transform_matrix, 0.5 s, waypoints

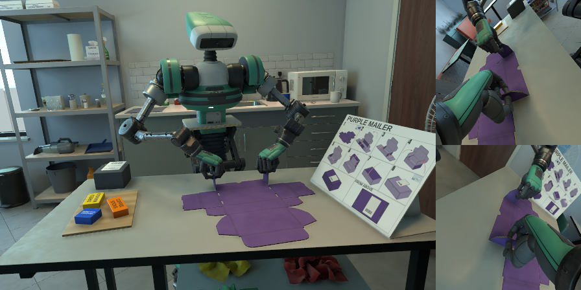R 415 -100 37, 2 7 -100, 21 98 7, 0, tips 16 38 105, 19 52 107, 7 45 63, -9 41 58, -22 41 52. L 435 108 37, 1 -8 -100, -6 100 -8, 0, tips 16 -38 105, 19 -52 108, 7 -45 63, -10 -41 58, -22 -41 52. Base. Camera 1439 -339 456, -94 24 -25, 26 97 -5
right matrix: -0.978 0.208 0.017 0.415 0.209 0.976 0.065 -0.100 -0.003 0.067 -0.998 0.037; gripper: 0.000; thumb: 0.016 0.038 0.105; index: 0.019 0.052 0.107; middle: 0.007 0.045 0.063; ring: -0.009 0.041 0.058; little: -0.022 0.041 0.052
left matrix: -0.998 -0.058 0.014 0.435 -0.059 0.995 -0.075 0.108 -0.009 -0.076 -0.997 0.037; gripper: 0.000; thumb: 0.016 -0.038 0.105; index: 0.019 -0.052 0.108; middle: 0.007 -0.045 0.063; ring: -0.010 -0.041 0.058; little: -0.022 -0.041 0.052
base: 0.000 0.000 0.000

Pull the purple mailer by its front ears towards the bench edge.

right matrix: -0.988 0.158 -0.001 0.337 0.157 0.986 0.059 -0.109 0.010 0.059 -0.998 0.032; thumb: 0.021 0.056 0.093; index: 0.023 0.033 0.093; ring: -0.010 0.042 0.057; little: -0.021 0.041 0.052
left matrix: -0.992 -0.122 0.012 0.346 -0.122 0.990 -0.067 0.102 -0.003 -0.068 -0.998 0.032; thumb: 0.021 -0.056 0.093; index: 0.023 -0.033 0.093; middle: 0.007 -0.045 0.062; ring: -0.011 -0.043 0.056; little: -0.022 -0.042 0.051
